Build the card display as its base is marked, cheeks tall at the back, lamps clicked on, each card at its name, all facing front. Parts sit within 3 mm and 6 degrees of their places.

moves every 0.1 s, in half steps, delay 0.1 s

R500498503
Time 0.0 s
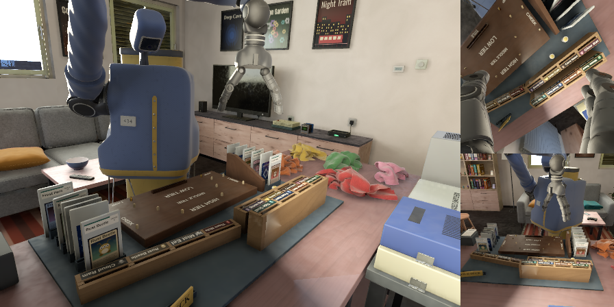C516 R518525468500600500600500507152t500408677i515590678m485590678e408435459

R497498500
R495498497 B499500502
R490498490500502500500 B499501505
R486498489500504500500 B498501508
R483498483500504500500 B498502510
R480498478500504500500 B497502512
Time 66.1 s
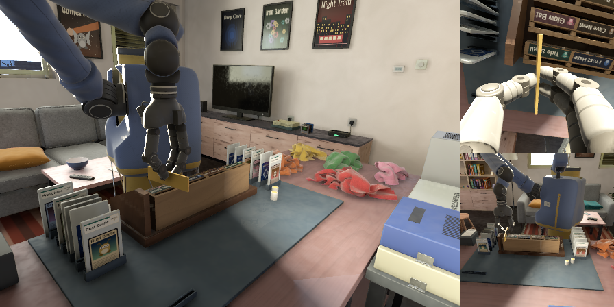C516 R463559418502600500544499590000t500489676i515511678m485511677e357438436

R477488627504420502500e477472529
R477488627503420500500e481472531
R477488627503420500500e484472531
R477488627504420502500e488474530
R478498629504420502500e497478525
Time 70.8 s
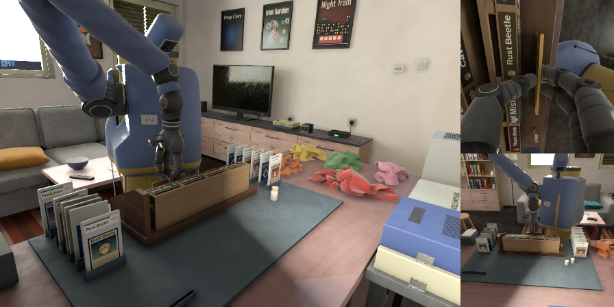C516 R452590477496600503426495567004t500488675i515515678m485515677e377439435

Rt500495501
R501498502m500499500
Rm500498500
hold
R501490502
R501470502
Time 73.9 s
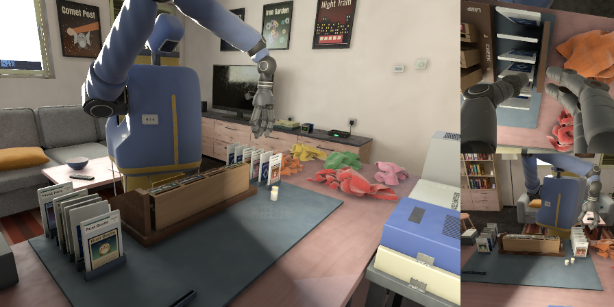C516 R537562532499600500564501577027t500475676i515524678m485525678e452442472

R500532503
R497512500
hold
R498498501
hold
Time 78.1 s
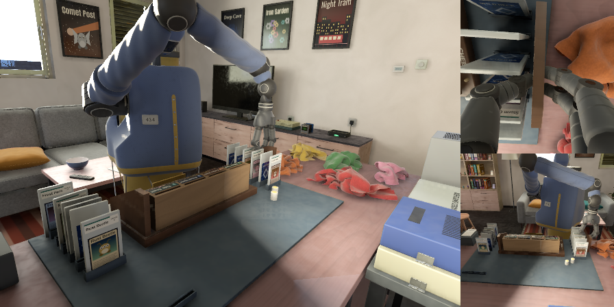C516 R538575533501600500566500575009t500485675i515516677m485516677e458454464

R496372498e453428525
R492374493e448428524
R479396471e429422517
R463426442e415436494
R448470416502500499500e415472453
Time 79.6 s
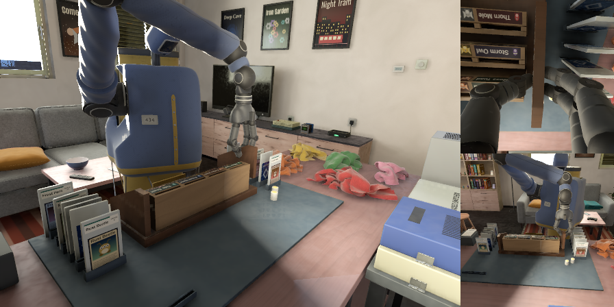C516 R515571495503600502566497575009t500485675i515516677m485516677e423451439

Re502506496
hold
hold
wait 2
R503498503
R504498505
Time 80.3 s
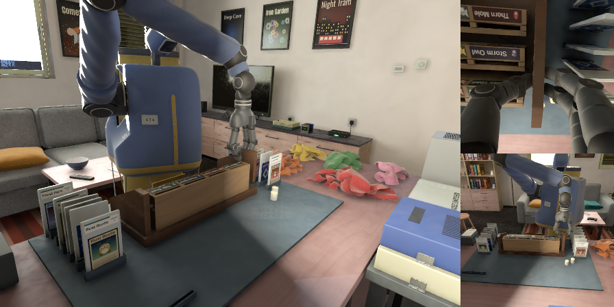C516 R515573495503600502566497575009t500485675i515516677m485516677e423451439

hold
hold
hold
R500500503
R500504503
R501508502
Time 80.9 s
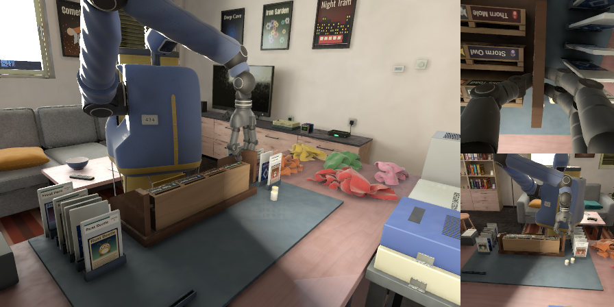C516 R515574495503600502566497575009t500485675i515516677m485516677e424452439

R501510502502500499500
R501510502
R500510503
R500510503
R500510503
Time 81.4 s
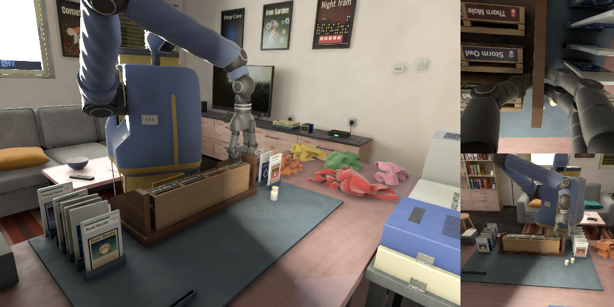C516 R515577495503600503566496575009t500485675i515516677m485516677e424454437

R501510502
R501506502
R500502503
hold
hold
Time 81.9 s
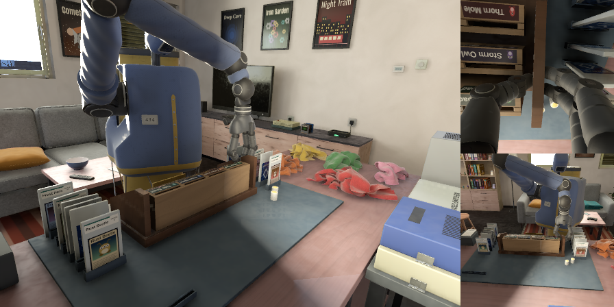C516 R515579495503600503566496575009t500485675i515516677m485516677e425455437

hold
Rt500517492i500484494m500485494
Rt500502500i500498500m500498500
Rt500499500i500501500m500501500
Rt500498500i500503500m500503500
Rt500497499i500503499m500503499
hold
Ri500501500m500501500
Rt500498501i500502501m500501501
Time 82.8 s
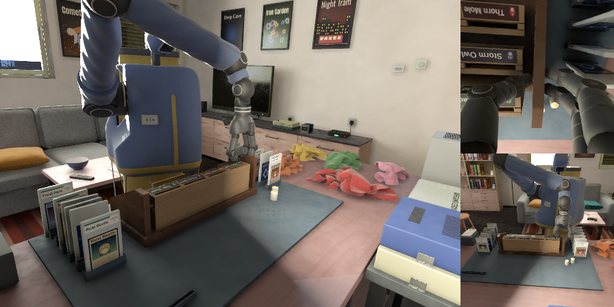C516 R515579495503600503566496575019t500479675i515521678m485521677e425455437

Rt500497501m500501501
Rm500501501
Rt500498501i500501500
Rt500497501m500501500
R500498500
Rt500497501
hold
Rt500496502
hold
R500490503t500495502
R500472503e490480510
R501452502t500495501
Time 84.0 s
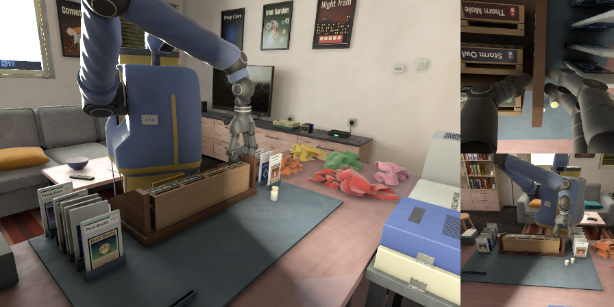C516 R515577495503600503566496575024t500476677i515522678m485522678e424453438

R503436503t500500499
R507430502498502501500t500496499i500506500m500506500
R519426498498508501500
R545442492500520503500e515476529
R580470484500536503500e552496532
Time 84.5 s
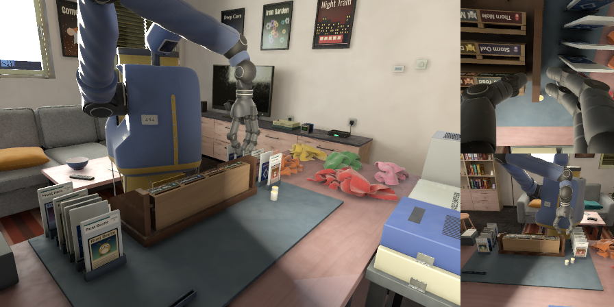C516 R517561494503600502569496572034t500471677i515527678m485527678e421445443

R605502477498548504500e583518536
R617524472495554504500
R605550477495550504500
R575582485496536501500
R544604490496522498500e558572489
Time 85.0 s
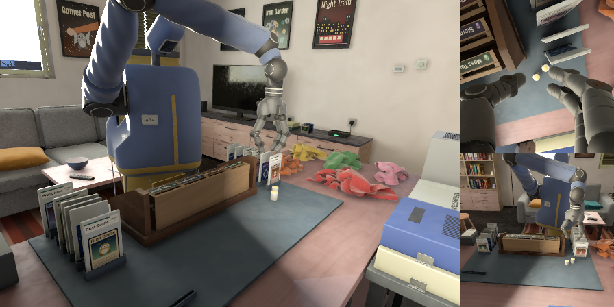C516 R544569488499600500593501536036t500470677i515528678m485528678e444455450

R516604495e536564481
R502588499e522552480
R497564503e513540481
R498538501e507526487
hold
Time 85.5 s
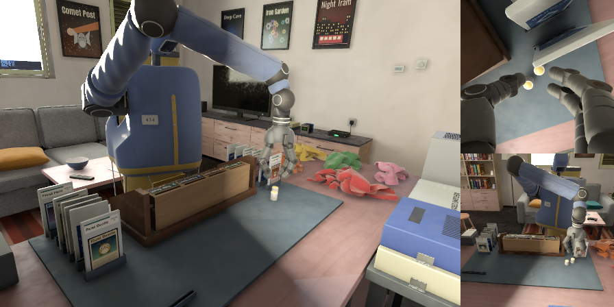C516 R546588487500600499595500532036t500470677i515528678m485528678e451466447

R498502501
hold
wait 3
R498498501
hold
hold
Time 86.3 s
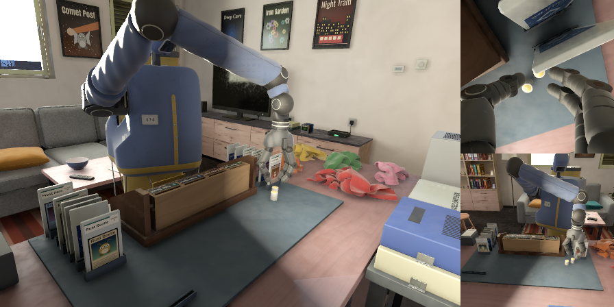C516 R546589487500600499595500532036t500470677i515528678m485528678e450467447

R498514501
R500532503
R500542503503500500500
R500538503t500504500i500496500m500496500
R500532500t500512500i500488500m500489500
R500526503t500512500i500488500m500489500
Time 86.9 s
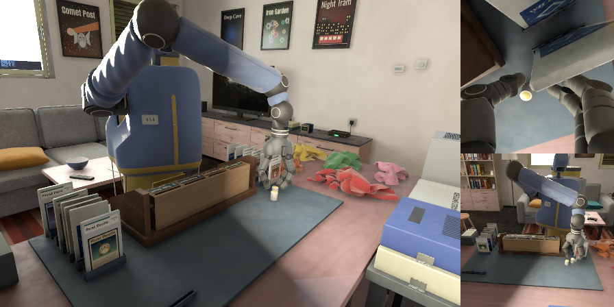C516 R546598487500600501595500532032t500472677i515526678m485527678e453473444

R500514503t500511500i500489500m500489500
Rt500508497i500493498m500493498
Rt500520491i500485494m500485494
Rt500531482i500476488m500476488
Rt500532482i500475488m500475488
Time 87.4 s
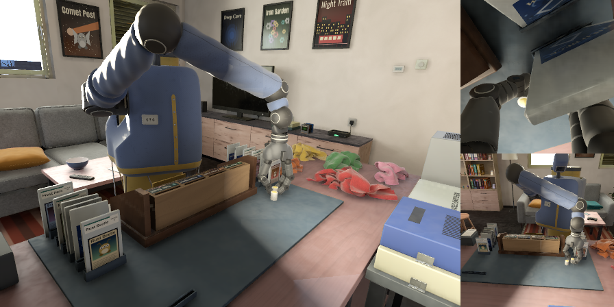C516 R546601487500600500595500532011t500483676i515516678m485517678e453475444

Rt500532482i500474488m500473488
R498494501e500494503
R498474501e495482507
R500448503e486468509
R500412503
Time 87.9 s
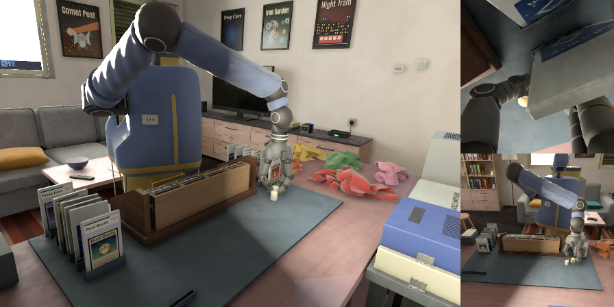C516 R546598487500600500595500532010t500484675i515516677m485517677e452471445

R497382503
R492366499e464426522
R482370497500498500500e456424522
R450392486498494501500
R416420476500490500500
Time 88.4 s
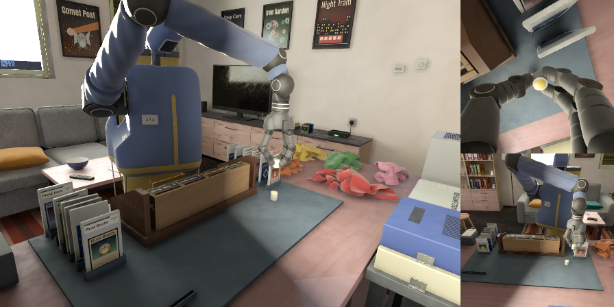C516 R544568486501600500594499533010t500484675i515516677m485517677e440452449

R387458465501486502500
R372490460501484502500e389484446
R368508461500484503500e386490445
R369508462500484503500e384494450
R370508461500484503500e383500454
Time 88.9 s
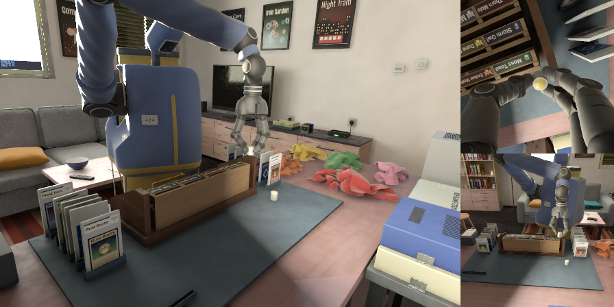C516 R513561477501600499589499545009t500484675i515516677m485517677e410447436

R370510461500484503500e378502457
R370510461500484503500e377506463
R372508462501484502500e372508470
R372510462501484502500e369510475
R370510461500484503500e368514481
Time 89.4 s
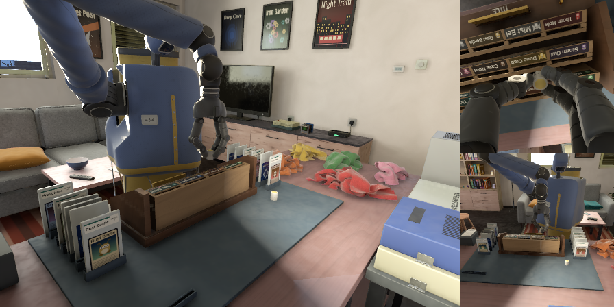C516 R480563466502600500582499557009t500484675i515516677m485517677e376448427

R372508462500484503500e366518487
R372508462500484503500e361522494
R370508461500484503500t500531484m500473487e358526499
R372514462500484503500e359532504
R380534463500484503500e372542504
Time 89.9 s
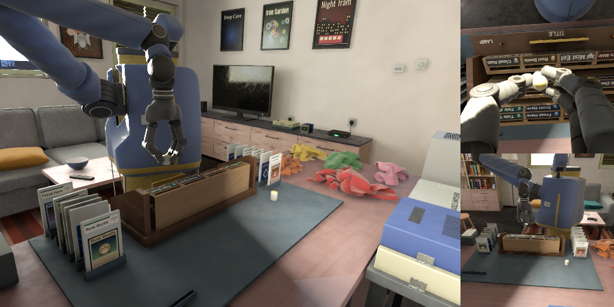C516 R446566455501600499573500569009t500484675i515516677m485517677e339454427

R395556469500486503500e395528513
R427578480500492503500e440528502
R461584490498496501500e479536484
R486572496
R496550501
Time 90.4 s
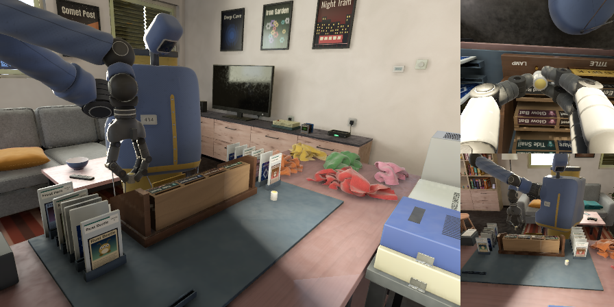C516 R426585449501600499567500575009t500484675i515516677m485517677e326462425

R498524504498500501500
hold
hold
hold
hold
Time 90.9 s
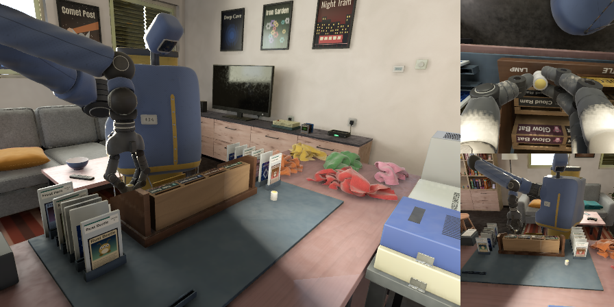C516 R426588449500600499567501575009t500484675i515516677m485517677e327464424

hold
R504496502
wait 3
R501500502
R501504502502500499500
R502508499502498496500
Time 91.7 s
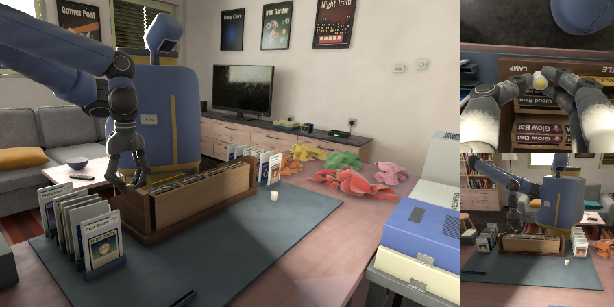C516 R426588449500600499567500575009t500484675i515516677m485517677e327465423

R502510499
R502510499500500497500
R503510500
R501508502
R500508503
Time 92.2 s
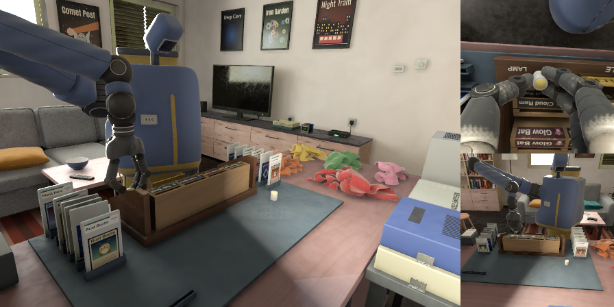C516 R426591448503600500566498575009t500484675i515516677m485517677e326468422

R501510502t500530484i500473487m500472486
R501510502
R501510502
hold
R501498502
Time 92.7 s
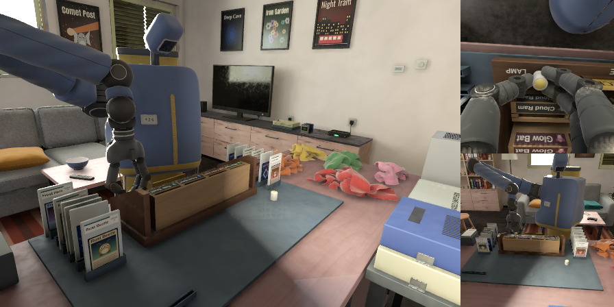C516 R426594448503600500566498575009t500484675i515515677m485516677e326470421

hold
hold
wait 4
R501504502
R501508502
R501512502
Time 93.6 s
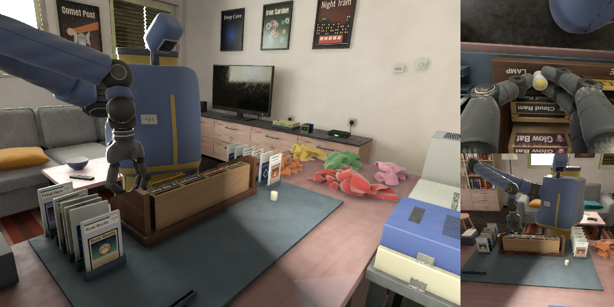C516 R426594448503600500566498575009t500484675i515515677m485516677e326470421

R501512502
R501512502t500532482i500474488m500474488
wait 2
R501494502
R501492502
hold
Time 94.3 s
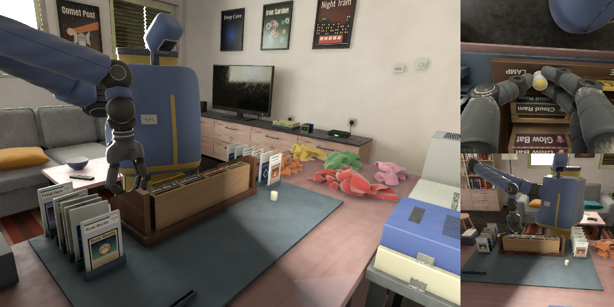C516 R426594448503600501566498575009t500484675i515516677m485516677e326470421

R503492503
hold
hold
R500498503
R500498503500500500500
hold
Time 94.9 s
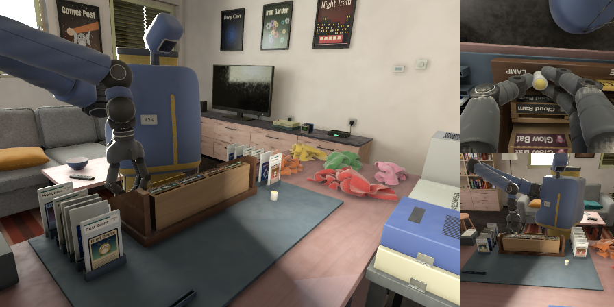C516 R426594448503600501566498575009t500484675i515515677m485516677e326470421

hold
R501496502t500520491i500484494m500484494
R501494502t500503499i500497499m500497499
R501492502t500499500i500501500m500501500
Rt500498500i500502500m500502500
Rt500497499i500503499m500503499
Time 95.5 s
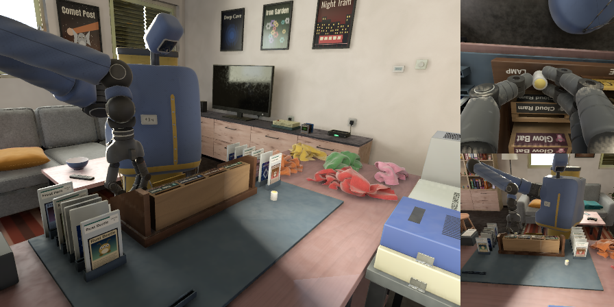C516 R426593448503600501566498575014t500482676i515518678m485519678e325470421

Rt500495499i500505499m500504499
Rt500494501i500506500m500505500
Ri500506500m500503500
Ri500503501m500502501
hold
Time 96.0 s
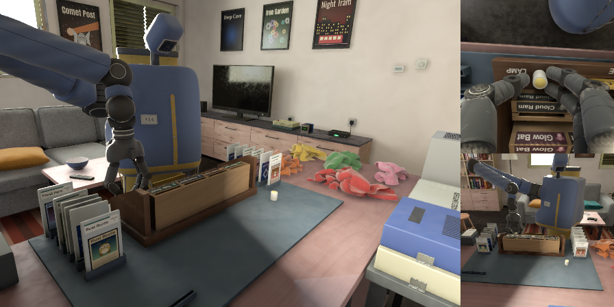C516 R426593448503600501566498575027t500475677i515524678m485525678e325470421

Rt500499500i500499500
Ri500499500
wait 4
R503476503
R503452503t500496500i500504500m500504500
R511424507e484460528
R526410510t500496500e500448531
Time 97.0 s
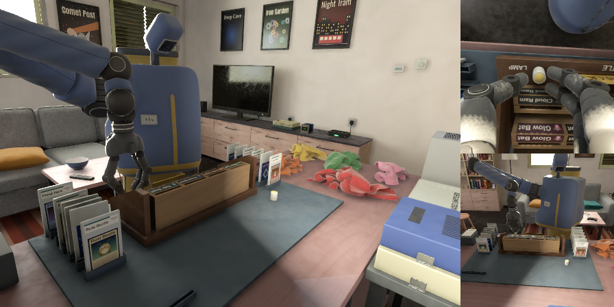C516 R427585448503600500566498575032t500472677i515527678m485527678e324465424

R562414516500504500500e545444520
R596432523500506503500e591446504
R621456528500508503500e621454494
R629472532500508500500e631466494
R629478535500508500500e631476497
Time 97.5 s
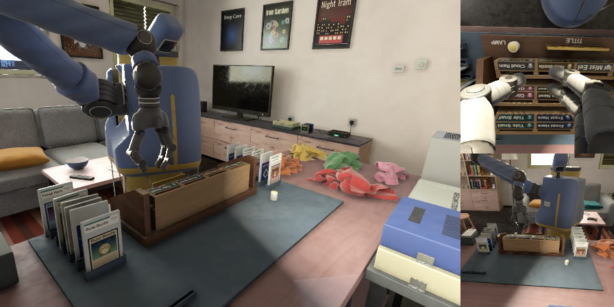C516 R451569454502600500570499571036t500470677i515528678m485528678e348451427

R629478535500508500500e629482501
R630480534500508500500e629486506
R630478534499508498500e624486513
R630480534499508498500e620490518
R630478534499508498500e619494522
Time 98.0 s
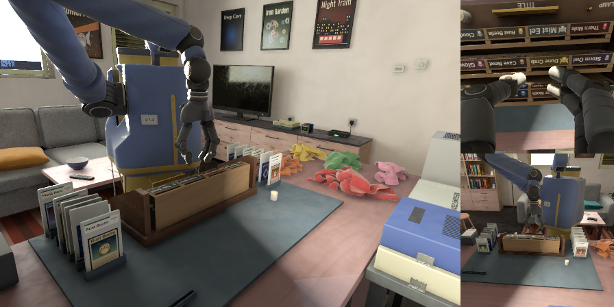C516 R485564462501600500575500566036t500470677i515528678m485528678e384445430

R629480532499508498500e618496528
R629480532499508498500e615498533
R630482534499508498500e614502539
R630488534499508498500e614506542
R626506532499508498500e615518540
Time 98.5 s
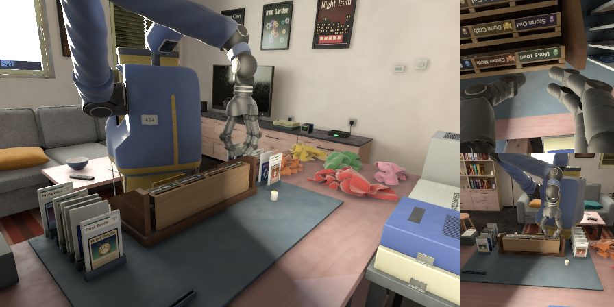C516 R518560470500600500580500560036t500470677i515528678m485528678e416444441

R622530530499508498500e614532536
R603564525499506498500e606552522
R582590519499506498500e592566508
R551602512e567568494
R528598506e546562486
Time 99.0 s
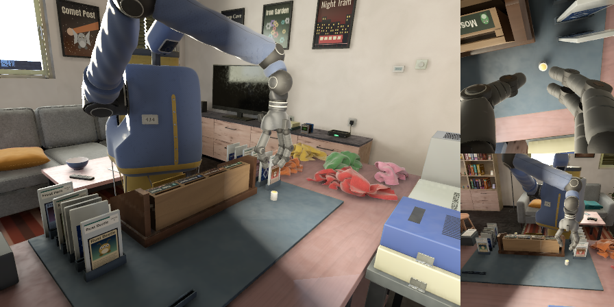C516 R543577476499600500583501556036t500470677i515528678m485528678e442457447

R510574502e522548482
R500548500
R497522500
hold
hold
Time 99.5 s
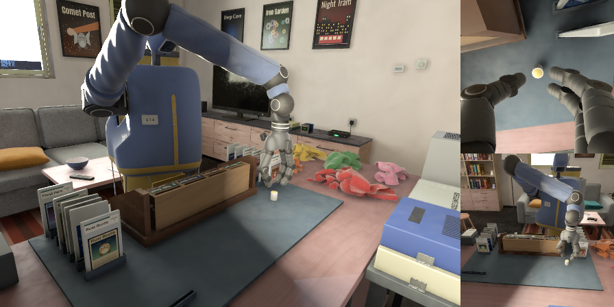C516 R544589476500600499583500556036t500470677i515528678m485528678e446464445

hold
hold
hold
R497498503
hold
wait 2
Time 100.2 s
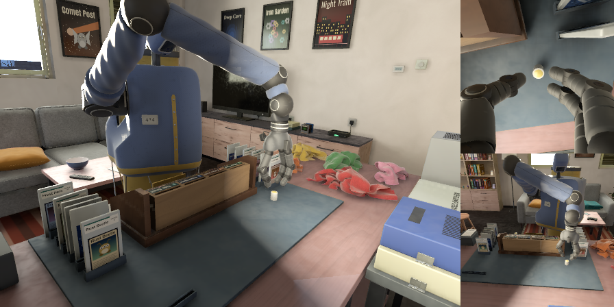C516 R544589476500600499583500556036t500470677i515528678m485528678e445464444

R500516500
R500534497500502500500
R500544497
R500538500t500504500i500496500m500495500
R500532503502500499500t500512500i500488500m500487500e509522492
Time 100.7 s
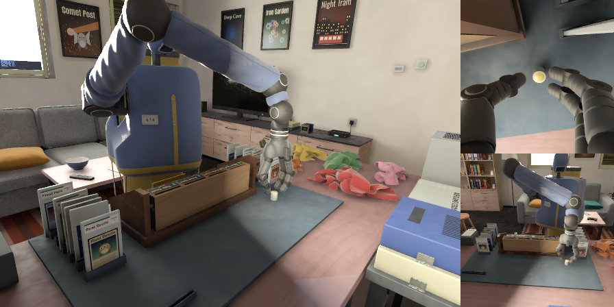C516 R544597476500600499583500555035t500471677i515528678m485528678e447469442

R500526503t500512500i500488500
R498514501500500500500i500492500m500493500
R498504501t500509497i500493498m500492498
Rt500520491i500485494m500484493
Rt500531482i500475488m500474487
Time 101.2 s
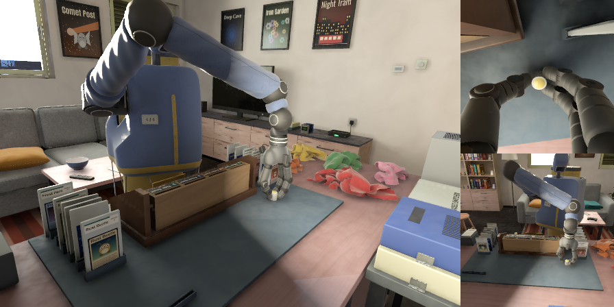C516 R544601476500600500583500555012t500482676i515517678m485517678e448471442

Rt500532482i500474488m500473487
Rt500532482i500473487m500473487
R498494501t500531483
R498478501
R500454503
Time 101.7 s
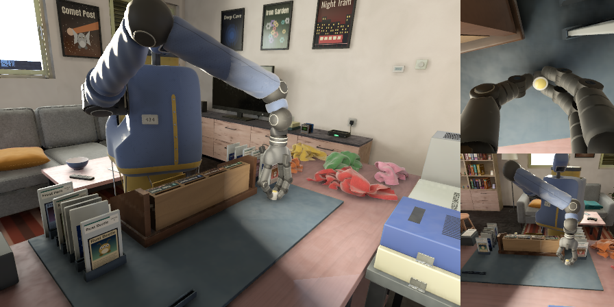C516 R544599476500600500583500555009t500484675i515516677m485516678e448470442

R500420503
R500394503e474440521
R491380505500498500500e466430525
R480376511500496500500e460428524
R461384519500492500500e449432516
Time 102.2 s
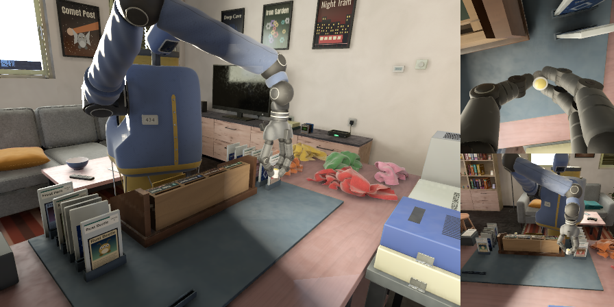C516 R542573477501600500583499556009t500484675i515516677m485516678e439454447

R439400526501486502500e438438509
R414432536501480502500e427450495
R397462545501476502500
R388494549501476502500
R385518549500476503500
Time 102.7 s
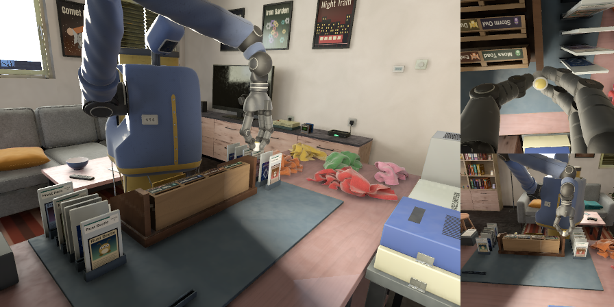C516 R520558486502600500572499570009t500484675i515516677m485516678e420442445

R388532549500474503500e442502470
R389538551501474502500e446504472
R389538551501474502500e449508472
R388542549503476503500e456512471
R396554546503476503500
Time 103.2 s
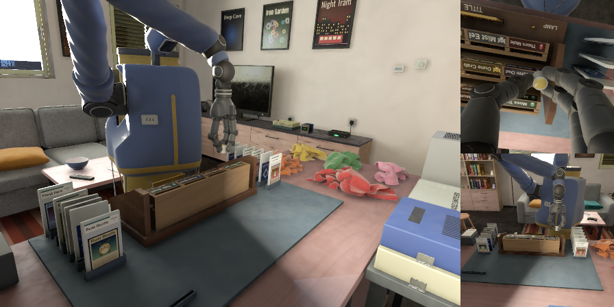C516 R488569499502600499553500585009t500484675i515516677m485516678e406442438

R409566540501478502500
R437576530501486502500
R464578519501492502500t500530484m500472487e527544476
R486564511
R495544507
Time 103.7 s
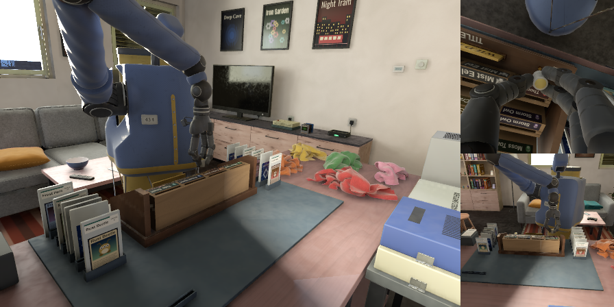C516 R476586504501600500544500590009t500484675i515516677m485516678e409451432

R500518503
hold
hold
R501500502
hold
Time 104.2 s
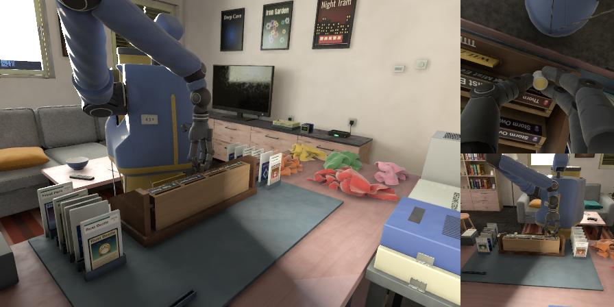C516 R476588504501600500544500590009t500484675i515516677m485516678e410453431

R501504502
R501506502502500499500
R503510503
R503510503502500499500
R503510503
